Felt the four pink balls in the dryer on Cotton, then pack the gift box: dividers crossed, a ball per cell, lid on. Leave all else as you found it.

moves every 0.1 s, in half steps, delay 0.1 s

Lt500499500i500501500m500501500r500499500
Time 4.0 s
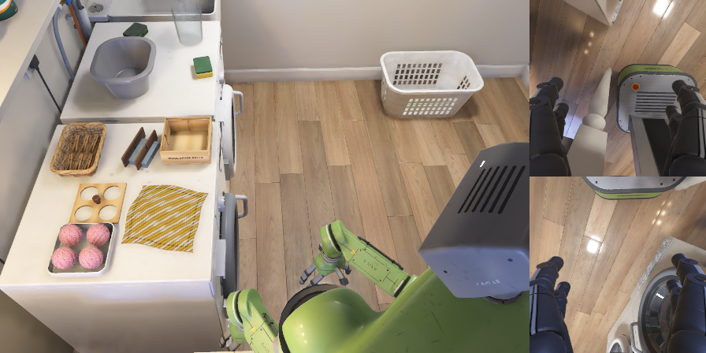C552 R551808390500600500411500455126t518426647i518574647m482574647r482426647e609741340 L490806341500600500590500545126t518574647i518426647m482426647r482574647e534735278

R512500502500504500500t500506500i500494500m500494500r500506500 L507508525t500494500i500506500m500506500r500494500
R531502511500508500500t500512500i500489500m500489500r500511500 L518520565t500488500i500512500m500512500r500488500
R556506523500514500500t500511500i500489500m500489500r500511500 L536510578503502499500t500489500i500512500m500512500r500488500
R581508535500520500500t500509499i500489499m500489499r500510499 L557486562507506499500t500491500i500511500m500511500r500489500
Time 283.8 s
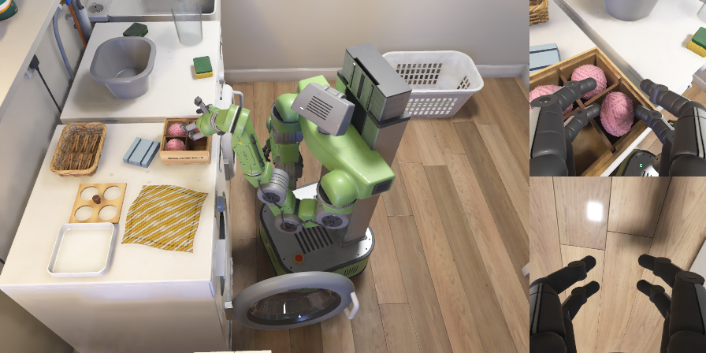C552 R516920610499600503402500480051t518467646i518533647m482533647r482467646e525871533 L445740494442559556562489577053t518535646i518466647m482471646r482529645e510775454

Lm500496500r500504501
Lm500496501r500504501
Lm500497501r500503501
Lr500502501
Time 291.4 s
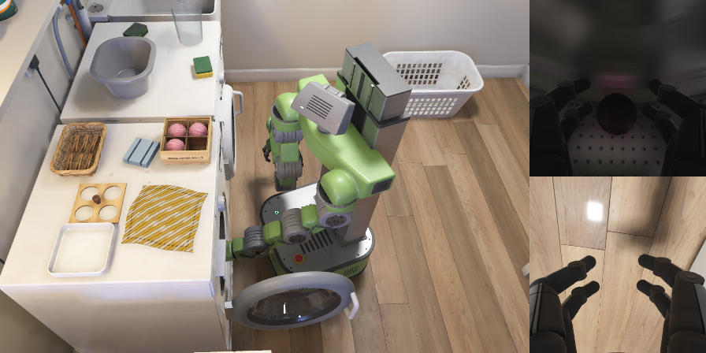C552 R516920610499600503402500480051t518467646i518533647m482533647r482467646e525870533 L369905436413549497497500600069t518545647i518459647m482459647r482541647e494843441

Lt500498500i500501500m500501500r500499500
Lt500497500i500503500m500504500r500497500
Lt500499500i500497500m500498500r500503500
L502498501i500498500r500502500
Lt500497500i500503500m500503500r500497500
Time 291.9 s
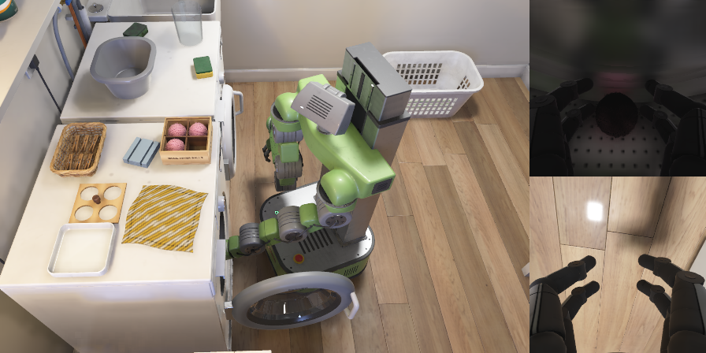C552 R516920610499600503402500480051t518467646i518533647m482533647r482467646e525870533 L368906436413550497497500600062t518540647i518462647m482462647r482538647e491840441

Lt500492500i500510500m500510500r500490500
Lt500488500i500512500m500512500r500488500
Lt500498500i500503500m500504500r500497500
Lt500493498i500511497m500515497r500486497
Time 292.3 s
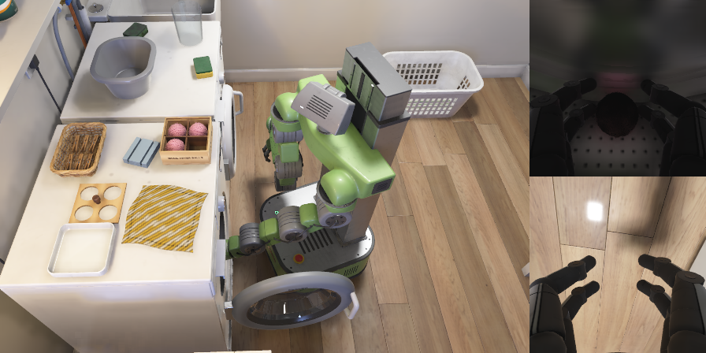C552 R516920610499600503402500480051t518467646i518533647m482533647r482467646e525870533 L368906436413550497497500600048t518533647i518469647m482465647r482534647e491840441

Lt500486495i500523492m500528491r500473491
Lt500478492i500531487m500537486r500464486
Lt500485495i500522491m500534487r500466488
Lt500498500i500504500m500528491r500472492
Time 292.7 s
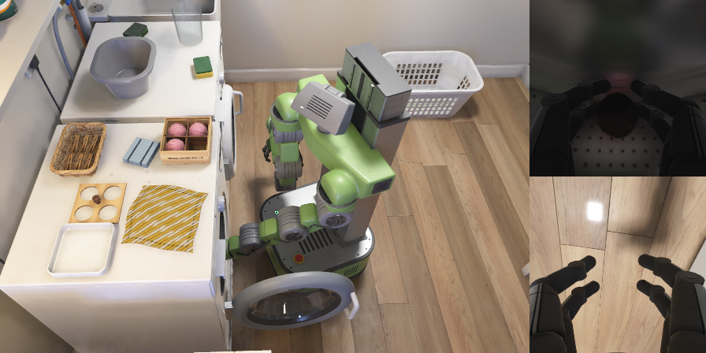C552 R516920610499600503402500480051t518467646i518533647m482533647r482467646e525870533 L368906436413550497497500600013t518518642i518489640m482468646r482532646e491840441

Lt500515507i500476510m500504501r500495501
Li500475510m500504501
Lt500510504r500496501
Lm500506500r500494500
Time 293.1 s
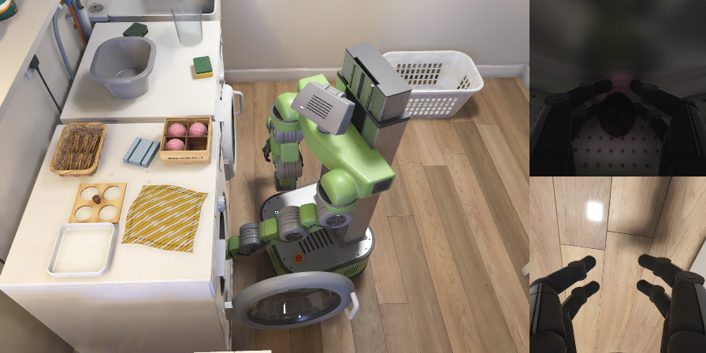C552 R516920610499600503402500480051t518467646i518533647m482533647r482467646e525870533 L368906436413550497497500600027t518524646i518481645m482469647r482530647e491840441

Lm500507500
Lr500493500
L500486500m500508499r500493499
L499468502r500492499
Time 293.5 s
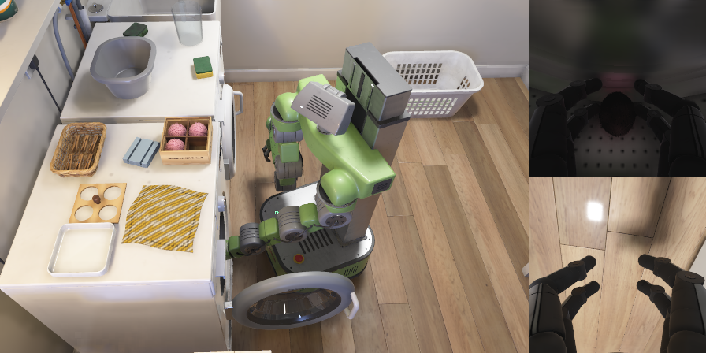C552 R516920610499600503402500480051t518467646i518533647m482533647r482467646e525870533 L368906436413550497497500600038t518527647i518473646m482470648r482530648e492841441

L511446504m500508498r500491498
L535428506m500509498
L564428509500498500500r500490497
L588442511501496498500m500510497
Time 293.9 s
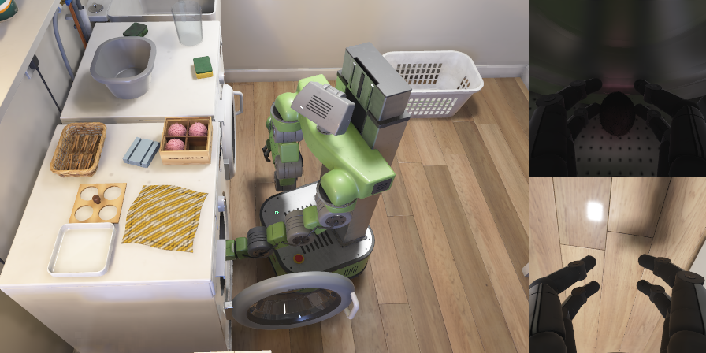C552 R516920610499600503402500480051t518467646i518533647m482533647r482467646e525870533 L373895437413550497497500600038t518527647i518473646m482470648r482530648e506853443

L604456511r500490497
L609460511501498498500r500490497
L608462513499496497500m500511497r500489497
L608462513499496497500
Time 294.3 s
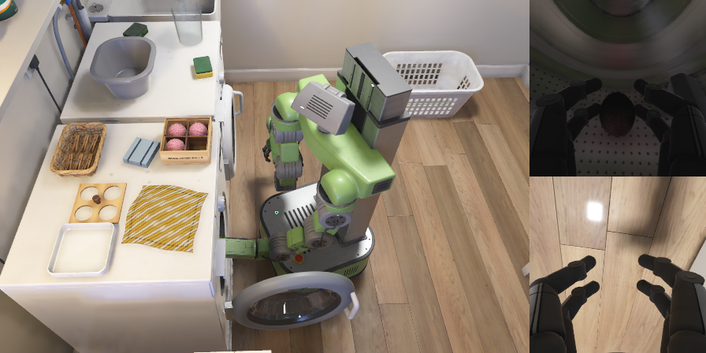C552 R516920610499600503402500480051t518467646i518533647m482533647r482467646e525870533 L391886439414551496495500600038t518527647i518473646m482471647r482529647e522861444

L608462513499496497500r500489497
L608462513502498497500m500511497
L608464513502498497500m500512497r500489497e586516503
L608464513499496497500r500489497e586512503
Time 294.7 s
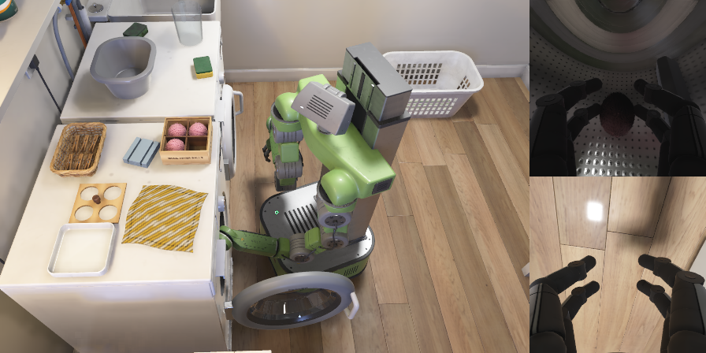C552 R516920610499600503402500480051t518467646i518533647m482533647r482467646e525870533 L414878442415553494492500600038t518527647i518473646m482471647r482528647e541866445

L608464513499496497500r500488497e583506499
L607462515m500512497
L603460517502504497500
L601456521501512498500
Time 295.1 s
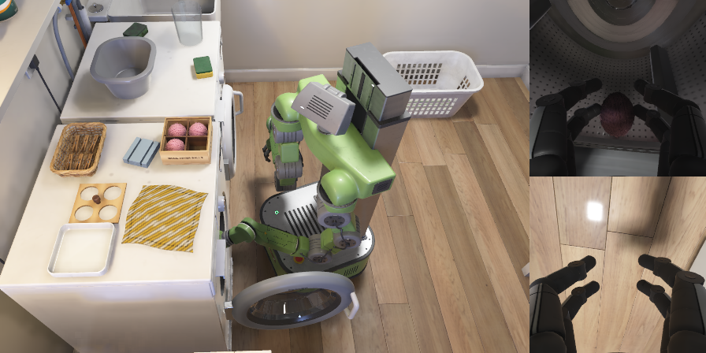C552 R516920610499600503402500480051t518467646i518533647m482533647r482467646e525871533 L437870445416554492490500600038t518527647i518473646m482472647r482528646e559867445

L595452527501522498500m500512497
L585450532500532500500m500513497r500488497
L572450534500538500500
L562450533501542503500
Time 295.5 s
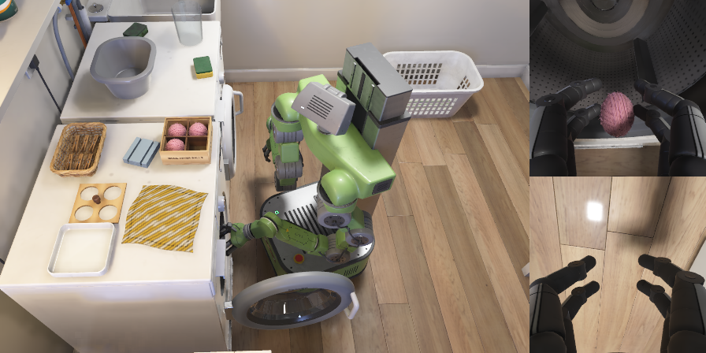C552 R516920610499600503402500480051t518467646i518533647m482533647r482467646e525871533 L457860450416555503504500600038t518527647i518473646m482472647r482528646e576864444

L555450536502542504500
L551450540501542505500r500487497e513490517
L547446547505540507500e504494514
L542442556506540510500
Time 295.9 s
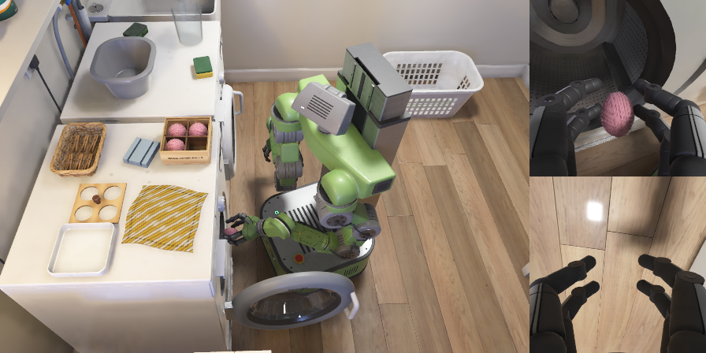C552 R516920610499600503402500480051t518467646i518533647m482533647r482467646e525871533 L469849458419552527532500595038t518527647i518473646m482473647r482528646e582861447

L537434565508538514500
L531430571512536516500
L523420568512532516500
L516408560510528515500
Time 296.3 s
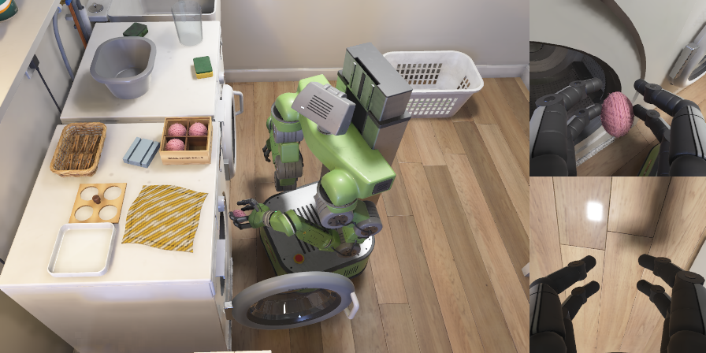C552 R516920610499600503402500480051t518467646i518533647m482533647r482467646e525871533 L477835472425543550555500584038t518527647i518473646m482473647r482527646e582859448

L511398545508524509500
Re500502500 L506392529506518506500e414466493
Re500504500 L503388515503514502500e410452492
Re500504500 L501384507502512501500e404440491
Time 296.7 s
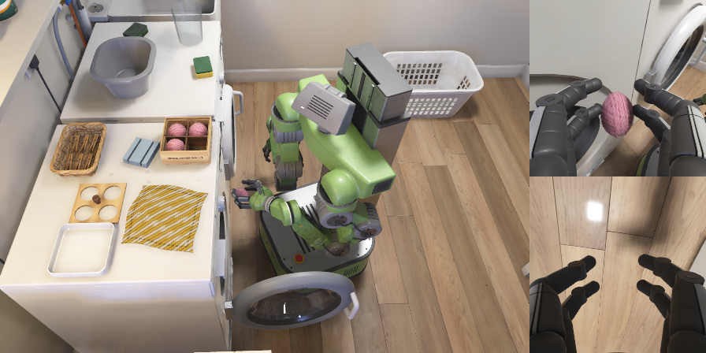C552 R516920610499600503402500480051t518467646i518533647m482533647r482467646e525871533 L480815482431535564568500573038t518527647i518473646m482473646r482527646e569854446

Re500504500 L500386504502510501500r500488498e399436488
Re500504500 L500392504501508503500e397438487
Re500504500 L500398504499508502500e384438485
Re500504500 L500396504500508500500e373430481
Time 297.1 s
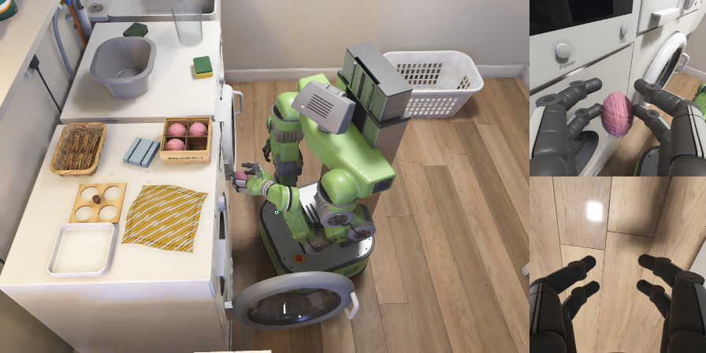C552 R516920610499600503402500480051t518467646i518533647m482533647r482467646e525872533 L480792483436534569573500568038t518527647i518473646m482473646r482527647e548842443

Re500504500 L499394502502508501500r500488497e376418480
Re500504500 L501388503502508501500e391406481
Re500504500 L501386505502508501500e410394483
Re500504500 L501384505502510501500e426388485
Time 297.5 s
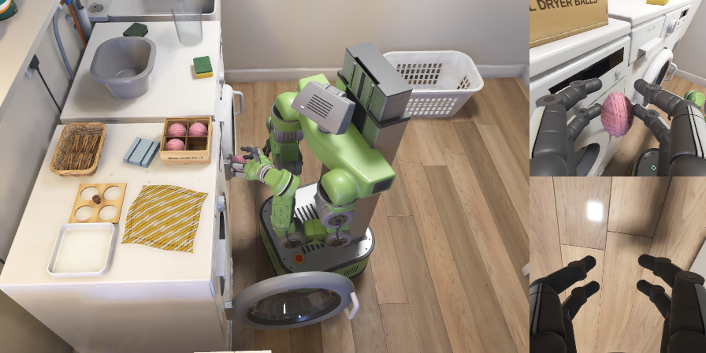C552 R516920610499600503402500480051t518467646i518533647m482533647r482467646e525873533 L480767484441535573578500563038t518527647i518473646m482473646r482527647e519819439

Re500504500 L501384505501510503500e434386486
Re500504500 L501382505501508503500e441384487
Re500504500 L497382505500508500500e457384491
Re500504500 L479390500498504499500r500489496e474386497
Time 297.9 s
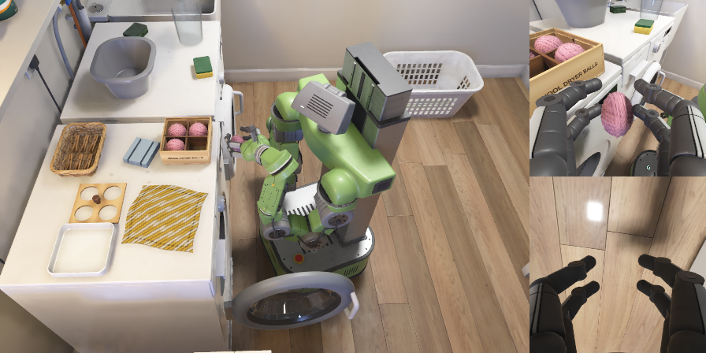C552 R516920610499600503402500480051t518467646i518533647m482533647r482467646e525873533 L480743486446535577582500557038t518527647i518473646m482473646r482527647e508794436

Re500504500 L457402491496498495500e491394504
Re500504500 L429430483492488493500e503412511
Re500504500 L405460476489480491500e509432517
Re500504500 L394486472487476490500e505448519
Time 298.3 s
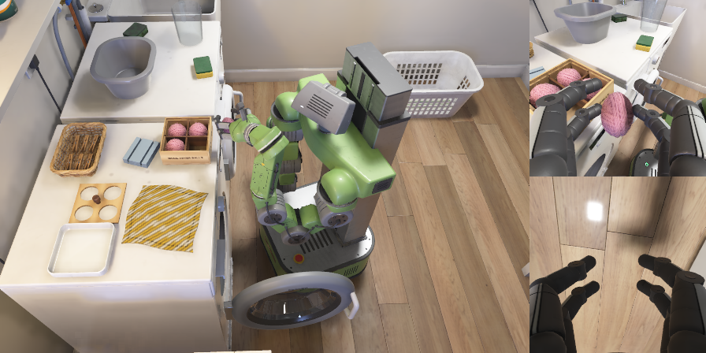C552 R516920610499600503402500480051t518467646i518533647m482533647r482467646e525874533 L471726484447541574581499558038t518527647i518473646m482473646r482527646e508777438

Re500504500 L397500471487476490500e497458517
Re500504500 L417504476490480494500e495470513
L441504482493486496500e495480509
L471502490r500489498
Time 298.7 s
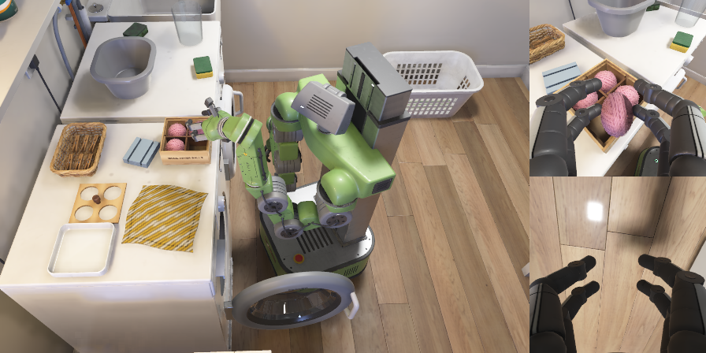C552 R516920610499600503402500480051t518467646i518533647m482533647r482467646e525875533 L451725478441552562572499569038t518527647i518473646m482473646r482527646e508767441

L490500497499496502500
Lr500490498
L501500498
Re499514502
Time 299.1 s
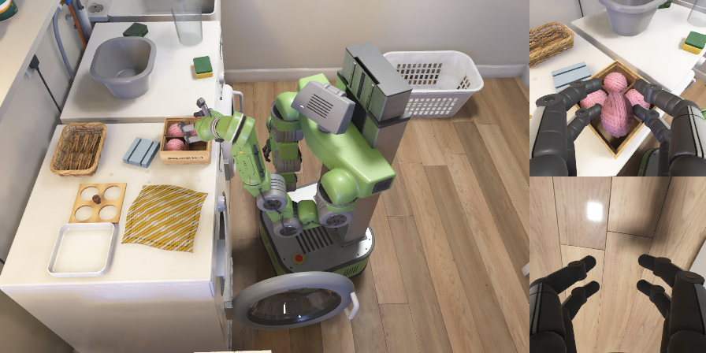C552 R516920610499600503402500480051t518467646i518533647m482533647r482467646e525874533 L447725477439553559569500572038t518527647i518473646m482473646r482527647e508766441

L501508498
L501520498
L501528498500498500500
L501534498
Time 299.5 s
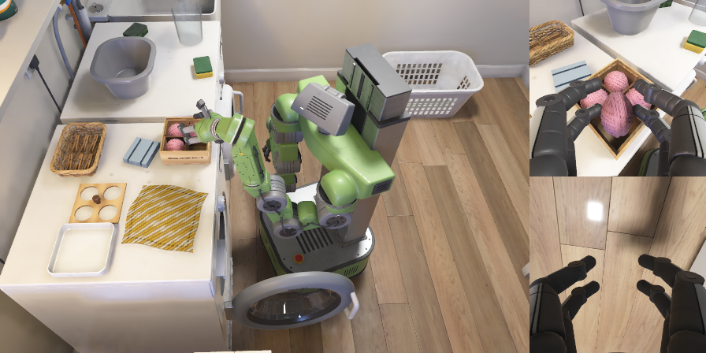C552 R516920610499600503402500480051t518467646i518533647m482533647r482467646e525876534 L447728477438553559569500572038t518527647i518473646m482473646r482527647e508770441

L500534500
L501532498
L503530499m500511497
L503524499
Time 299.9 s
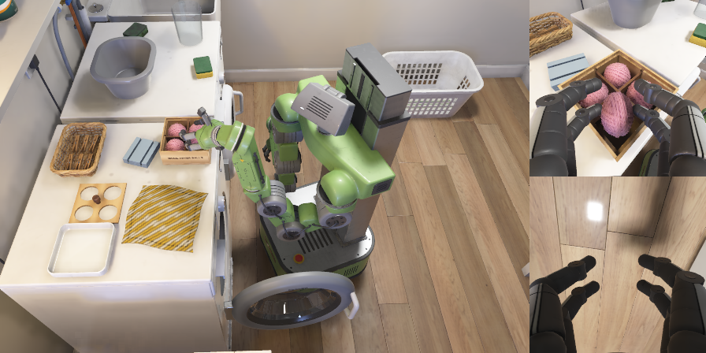C552 R516920610499600503402500480051t518467646i518533647m482533647r482467646e525876534 L446735477438553558569500573038t518527647i518473646m482473646r482527647e508775442

L503516499
L503506499
Lm500511498
hold
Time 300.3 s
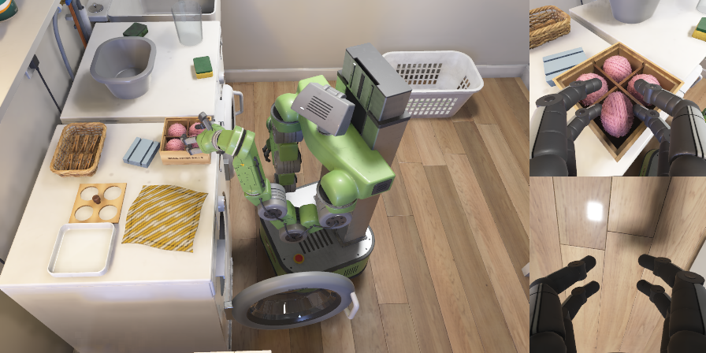C552 R516920610499600503402500480051t518467646i518533647m482533647r482467646e525876534 L446739477438553558569500573038t518527647i518473646m482473646r482527647e508779442

Lt500502500i500499500m500509498r500491498
Lt500507500i500493500m500503498r500498498
Lt500508500i500492500m500500498r500500498
Lm500499499r500501499
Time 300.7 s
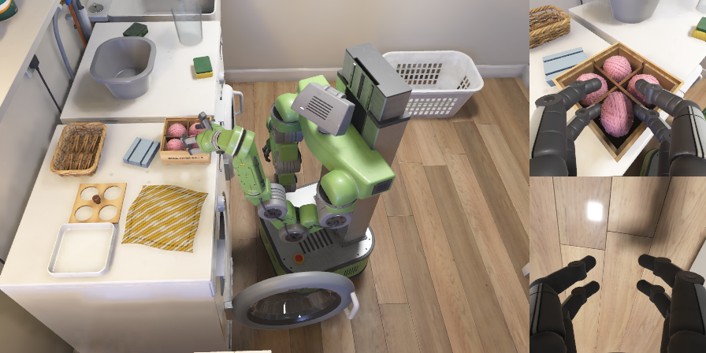C552 R516920610499600503402500480051t518467646i518533647m482533647r482467646e525876534 L446739477438553558569500573042t518529647i518472646m482473647r482527646e508779442

Lm500498499r500502499
Lm500497500r500503500
Lm500497500r500503500
Lm500495501r500504501
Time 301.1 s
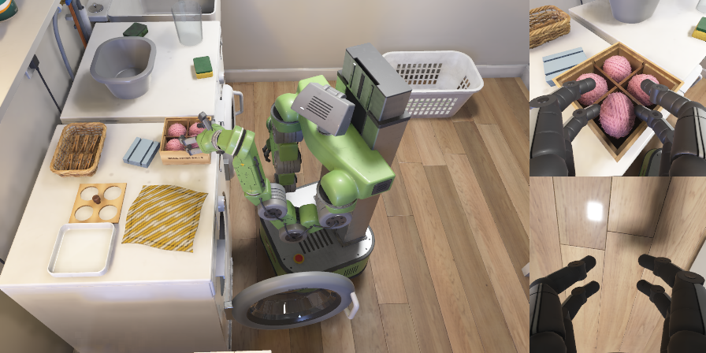C552 R516920610499600503402500480051t518467646i518533647m482533647r482467646e525876534 L446739477438553558569500573054t518535647i518465646m482470645r482530645e508779442

Lr500504501
Lr500503501
Lm500498501
Lm500498500
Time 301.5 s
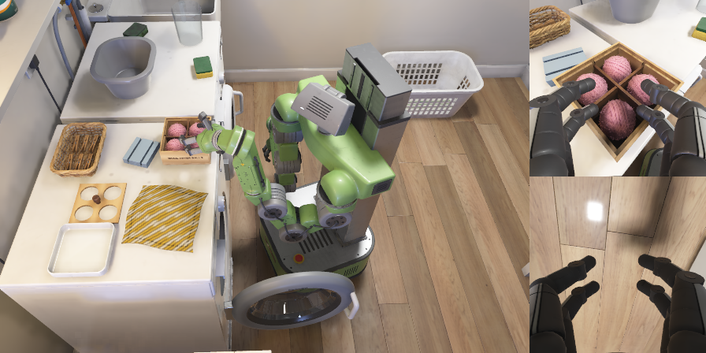C552 R516920610499600503402500480051t518467646i518533647m482533647r482467646e525876534 L447739477438553558569500573054t518535647i518465646m482466646r482534646e508779442

Lm500498500
Lm500498500r500501500
hold
hold
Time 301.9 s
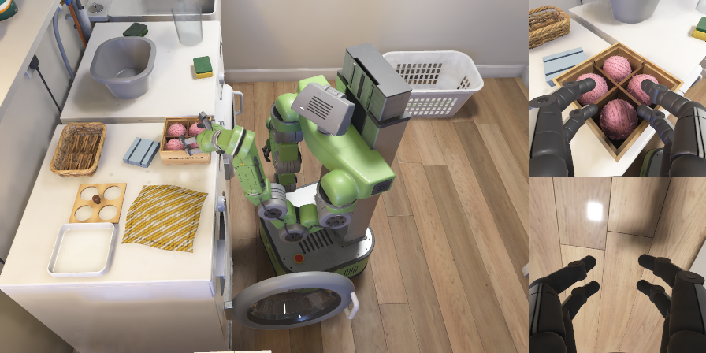C552 R516920610499600503402500480051t518467646i518533647m482533647r482467646e525876534 L447739477438553558569500573054t518535647i518465646m482466646r482534646e508779442

Lr500502500
Lm500498500
Lr500502501
Lm500497501
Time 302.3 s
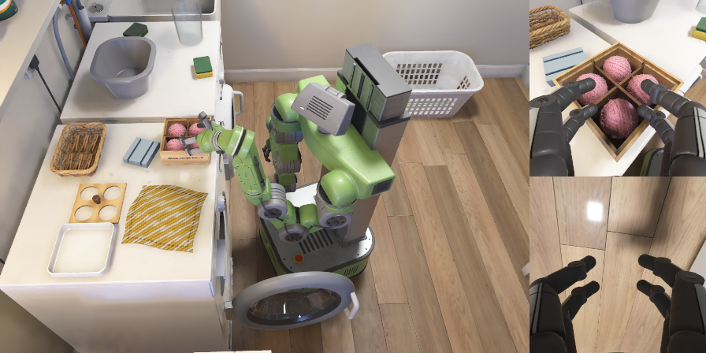C552 R516920610499600503402500480051t518467646i518533647m482533647r482467646e525876534 L447739477438553558569500573054t518535647i518465646m482466646r482535646e508779442

hold
hold
hold
Lr500501500
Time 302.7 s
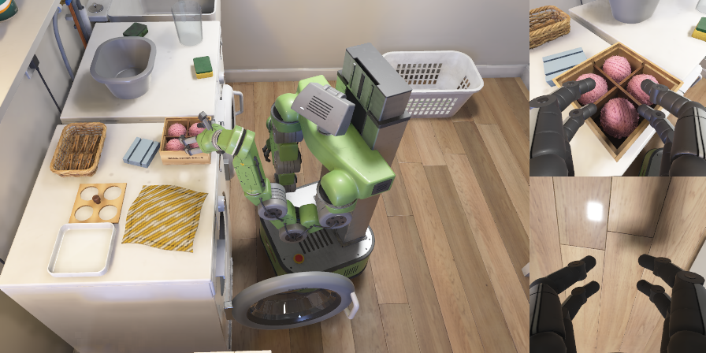C552 R516920610499600503402500480051t518467646i518533647m482533647r482467646e525876534 L447738477438553558569500573054t518535647i518465646m482464647r482535647e508778442

Lm500499500
hold
hold
Lm500499499r500500499
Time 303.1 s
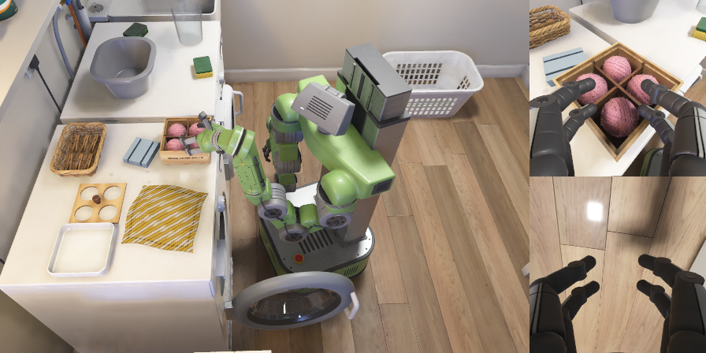C552 R516920610499600503402500480051t518467646i518533647m482533647r482467646e525876534 L447738477438553558569500573054t518535647i518465646m482465647r482535647e508778442

R500496500 L503496499
R500488500e500490500 L503490499e500490500
R501478498e500478500 L503478499e501480498
R501466498e501466498 L503466499m500501500e501468498
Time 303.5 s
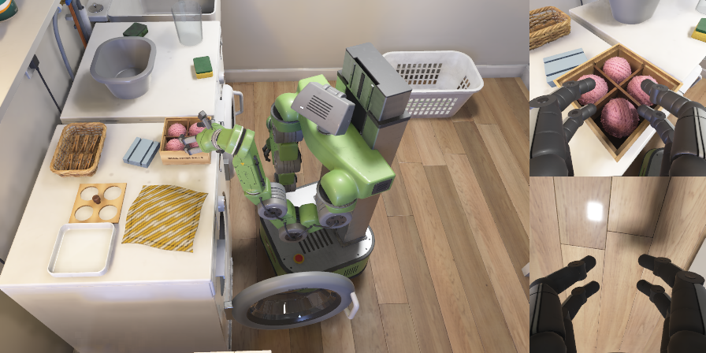C552 R516918610499600503402500480051t518467646i518533647m482533647r482467646e525874534 L446736477438553558569500573054t518535647i518465646m482464646r482535646e508776442

R500458500e500458500 L503456499e500458500
R502448501e499454502 L503448499e500450500
R502442501e500454504 L503442499e500444500
R502446501e499454502 L503448499e500448500
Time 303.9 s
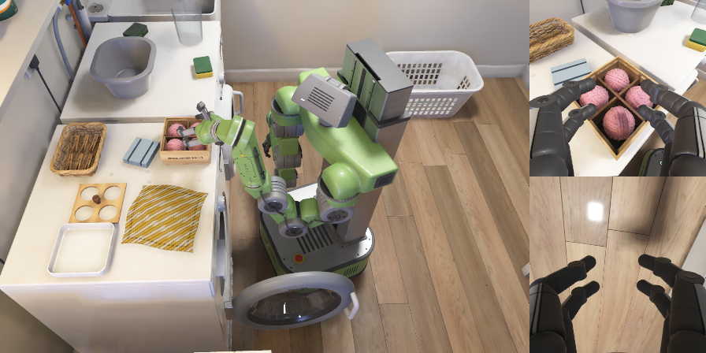C552 R516909610499600503402500480051t518467646i518533647m482533647r482467646e525867534 L447728477438553558569500573054t518535647i518465646m482465646r482535646e508769442

R500450500e500454500 L503452499e500452500
R500454500e500454500 L503454499e500456500
R500454500e500454500 L503452499e500454500
R500454500e500454500 L503454499e500456500
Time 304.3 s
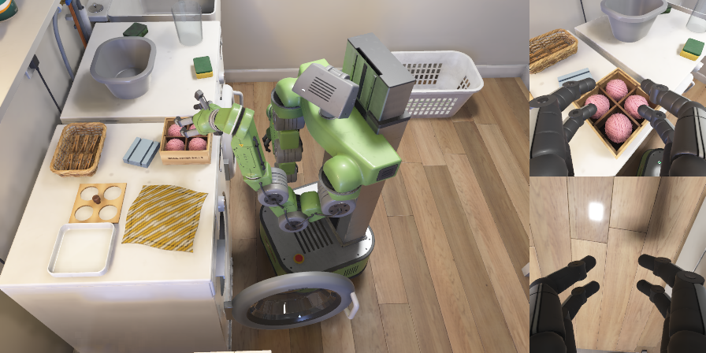C552 R516899610499600503402500480051t518467646i518533647m482533647r482467646e525858534 L446717477438553558569500573054t518535647i518465646m482465646r482535646e509758442

R501454498e500454500 L503454499e500456500
R501454498e500454500 L503452499e500454500
R502454501e500454500 L503452499e500454500
R502454501e500454500 L503454499e500456500
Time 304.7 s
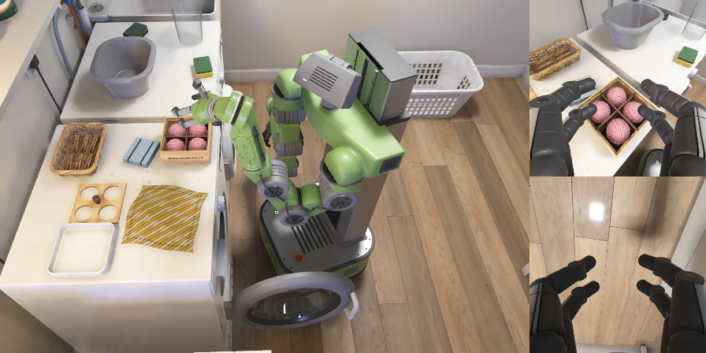C552 R515888610499600503402500480051t518467646i518533647m482533647r482467646e525846534 L446706477438553558569500573054t518535647i518465646m482465646r482535646e509746442

R502454501e500454500 L504454498e500456500
R501452498e500454500 L504452498e500454500
R501454498e500454500 L503454499e500456500
R500456500e500454500 L503456499e500458500
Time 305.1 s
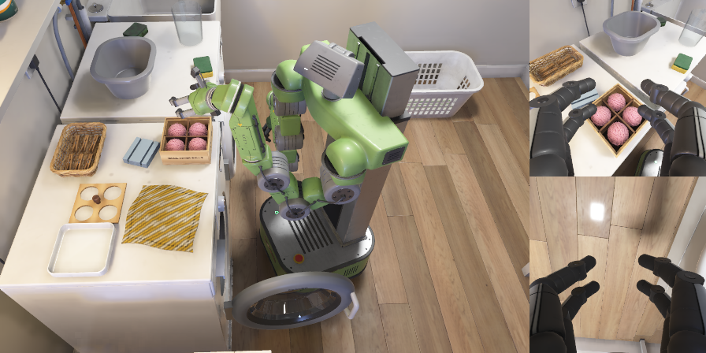C552 R516880610499600503402500480051t518467646i518533647m482533647r482467646e525838534 L446698477438553558569500573054t518535647i518465646m482465646r482535646e509739442

R500454500e500454500 L503452499e500454500
R500452500e500454500 L503450499e500452500
R503454499e500454500 L503454499e500456500
R503460499e501454498 L503462499e500464500
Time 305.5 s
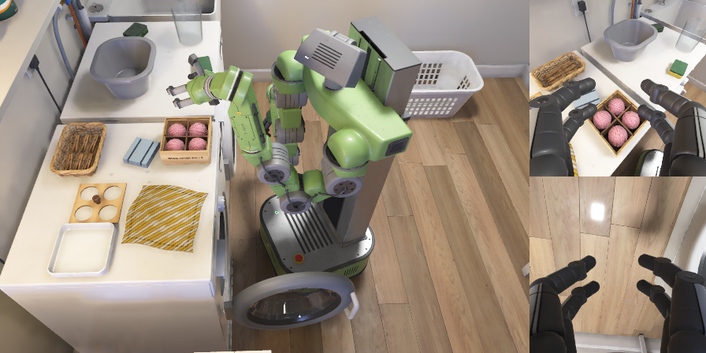C552 R515870610499600503402500480051t518467646i518533647m482533647r482467646e525829534 L446688477438553558569500573054t518535647i518465646m482465646r482535646e508730442

R503470499e499460497 L504472498e500474500
R500482500e501476498 L505482499
hold
hold
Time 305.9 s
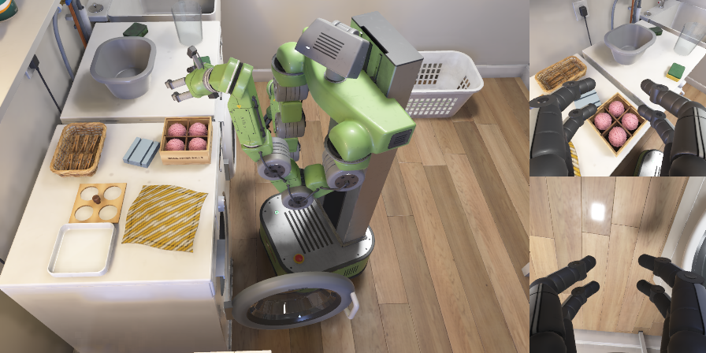C552 R515865610499600503402500480051t518467646i518533647m482533647r482467646e525821534 L447684477438553558569500573054t518535647i518465646m482465646r482535646e509724442

hold
L503496499
hold
L499500497t500499500
L488510489500496500500t500495499i500506499m500506499r500494499
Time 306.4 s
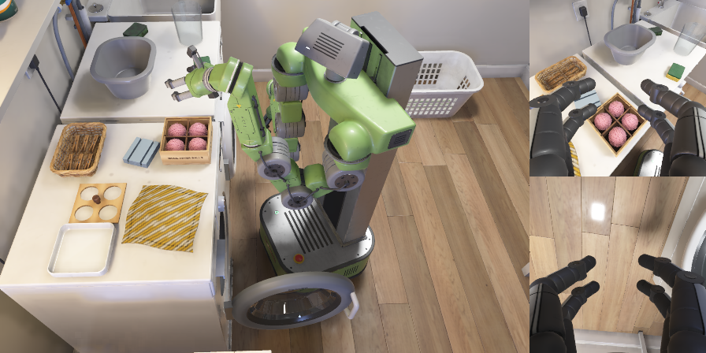C552 R515865610499600503402500480051t518467646i518533647m482533647r482467646e525821534 L446684477438553558569500573054t518535647i518465646m482465646r482535646e509724442

L473522478500492500500t500498500i500502500m500502500r500498500
L454538464501488498500t500496499i500506499m500506499r500494499
L439550454501484498500t500501501i500499501m500499501r500501501
L431556447498480499500
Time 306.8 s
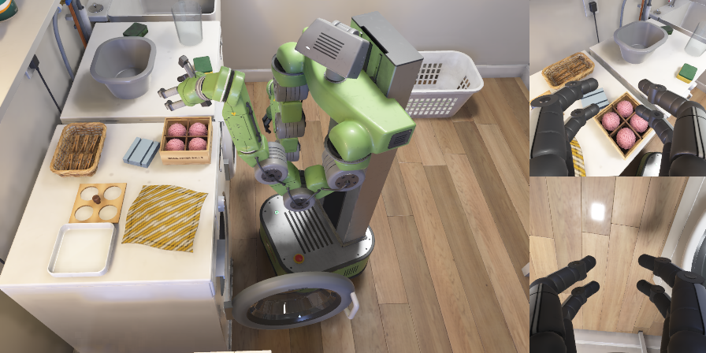C552 R515865610499600503402500480051t518467646i518533647m482533647r482467646e525821534 L439690471435553554564499577046t518531646i518469646m482469646r482531646e506727440

L430556446498480499500e467546486
Re500502500 L430556446500480500500t500501500e465546485
L430556446500480500500e469544485
L430556446498480499500e473540487
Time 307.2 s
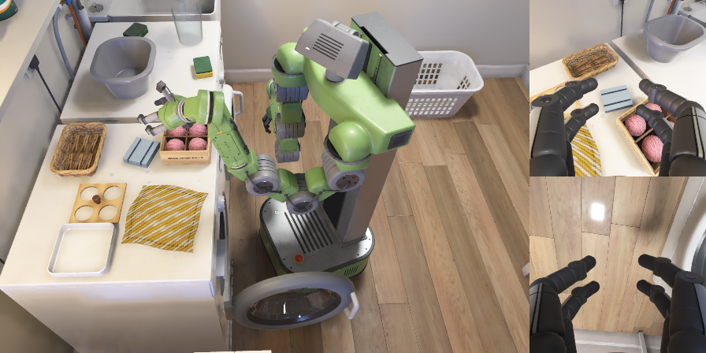C552 R515865610499600503402500480051t518467646i518533647m482533647r482467646e525821534 L423702460429554544553499585050t518533647i518468647m482467647r482533647e500737437

L430556446498480499500
L429556448500480500500
L430556449500480500500
L430556449500478500500
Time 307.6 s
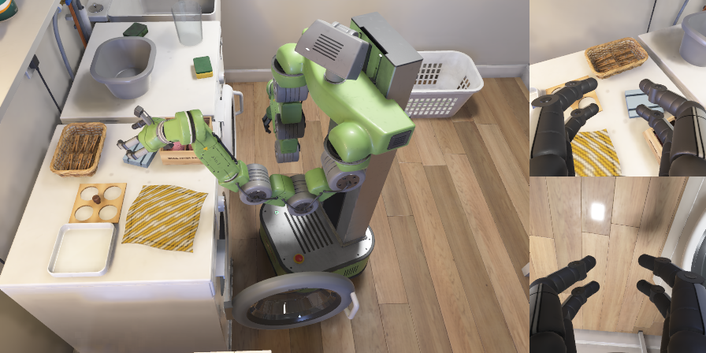C552 R515865610499600503402500480051t518467646i518533647m482533647r482467646e525822534 L408714449424556534540499592050t518533647i518468647m482467647r482533647e495744434

L429556448498478499500
L429556448498480499500
L430556446500480500500
L431554447500480500500
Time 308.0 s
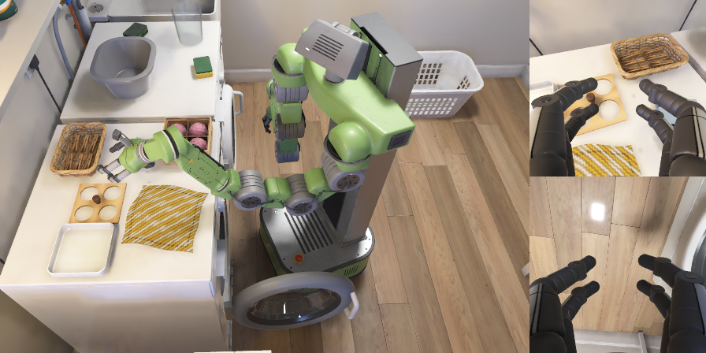C552 R515865610499600503402500480051t518467646i518533647m482533647r482467646e525822534 L392726437421557522527499596050t518533647i518468647m482467647r482533647e491749432

L437550453499482502500
L451536465499486502500
L469524478499490502500
L487508490
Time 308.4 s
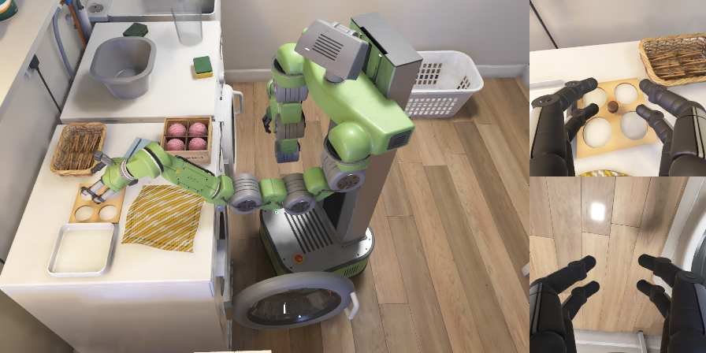C552 R515865610499600503402500480051t518467646i518533647m482533647r482467646e525822534 L380736428419558513516500599050t518533647i518468647m482467647r482533647e487751431

hold
hold
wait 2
L497512501t500498500i500502500m500501500r500499500
L493526501t500494500i500506500m500505500r500495500
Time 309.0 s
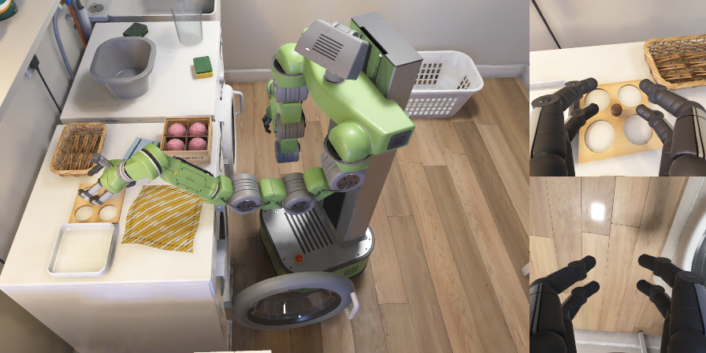C552 R515865610499600503402500480051t518467646i518533647m482533647r482467646e525822534 L379737427419557512514500599050t518533647i518468647m482467647r482533647e487752431

L488540500
L488542500t500495500m500505500r500495500
L488542500t500497499i500505499m500504499r500496499
L491534500t500492498i500510497m500510497r500490497
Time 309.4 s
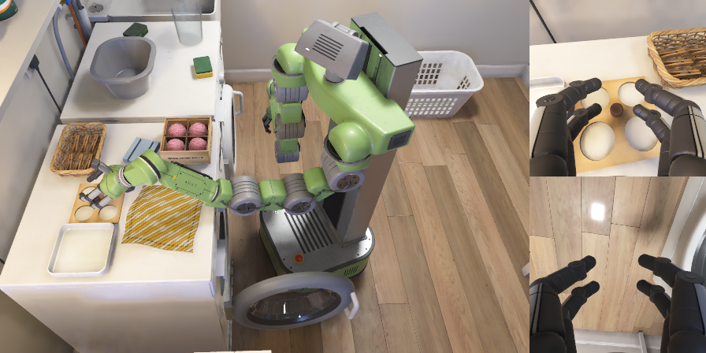C552 R515865610499600503402500480051t518467646i518533647m482533647r482467646e525822534 L376744428419557512514500599039t518528647i518473647m482472647r482528647e487756431

L496518500t500499500i500501500m500501500r500499500
Li500497501m500499501r500501501
hold
hold
